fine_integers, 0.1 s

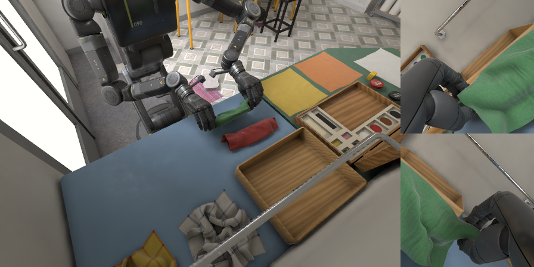R 555 13 71, 65 0 -76, 76 12 64, 1, tips 16 41 123, 20 56 125, 4 58 125, -13 53 122, -28 55 109. L 555 218 71, 65 0 -76, -76 12 -64, 1, tips 16 -40 123, 21 -56 125, 4 -57 124, -13 -52 122, -28 -54 109. Base. Camera 926 -244 663, -50 28 -82, 52 85 -2
55543,1272,7131,16874,19046,6211,130,1574,4093,12263,2039,5623,12465,437,5822,12455,-1251,5274,12167,-2764,5495,10935,55499,21828,7129,-16904,19040,-6223,131,1582,-4017,12278,2082,-5608,12512,414,-5687,12437,-1263,-5191,12199,-2773,-5380,10933,0,0,0

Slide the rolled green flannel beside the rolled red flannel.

55891,4203,7191,16462,18623,6587,58,1595,4690,12057,2016,5142,12287,442,5651,12377,-1252,5268,12168,-2799,5544,10934,55947,24749,7163,-16500,18603,-6647,0,1584,-4610,12068,2100,-5057,12309,419,-5551,12381,-1264,-5184,12200,-2765,-5376,10934,5,0,0
